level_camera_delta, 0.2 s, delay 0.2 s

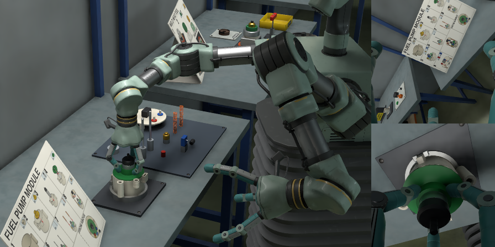R -154 971 1600, 0 100 0, 96 0 27, 40, tips 0 -27 146, 25 14 146, -24 15 146. L 94 732 1075, -86 37 36, 50 41 77, 142, tips 0 82 147, 71 -41 147, -71 -41 147. Base. Camera 1062, 1 46 89, 100 -2 0

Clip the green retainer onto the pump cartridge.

R500495500500500500485t500521491i475484487m526484486 L502499500500500500500 B500500500
